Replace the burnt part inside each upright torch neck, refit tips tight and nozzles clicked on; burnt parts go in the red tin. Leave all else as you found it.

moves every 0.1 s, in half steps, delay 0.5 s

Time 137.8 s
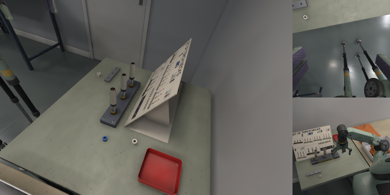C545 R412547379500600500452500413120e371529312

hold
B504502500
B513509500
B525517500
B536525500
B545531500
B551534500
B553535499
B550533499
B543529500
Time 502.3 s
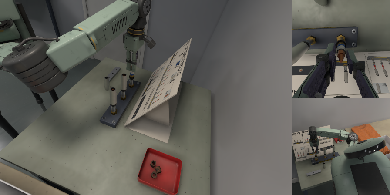C545 R495591392500600500506500600021e443555323

R499500502500386500500e496496499
R500500500500386500500
R500498500500388500500e499500498
R500502500500388500500e497498497
R501500498500386500500
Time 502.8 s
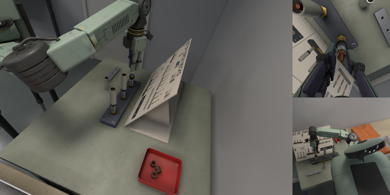C545 R495591392500600500425500566021e443555323

R500500500500384500500e498498499
R500500500500388500500
R500500500500386500500e496494499
R500500500500386500500e498496499
R500500500500388500500
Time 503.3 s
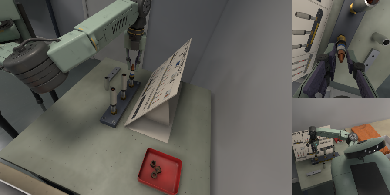C545 R495591392500600500407500462021e443555322

R500500500500386500500e498498499
R500500500500394500500e498496499
R500500500500430500500
hold
hold
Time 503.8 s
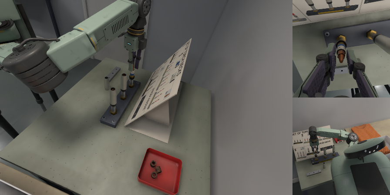C545 R495591392500600500472500404021e443555322

R500500500500500500479
hold
hold
hold
R500500500
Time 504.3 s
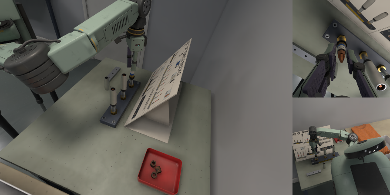C545 R495591392500600500533500405021e443555323

hold
hold
hold
R499500502500508500500
R499500502500544500500
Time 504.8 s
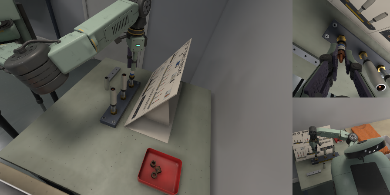C545 R495591392500600500533500405012e443555322

R499500502500586500500
R500500500500608500500
R500500500500614500500
R500500500500612500500e480460503
R499500502500612500500e489474503
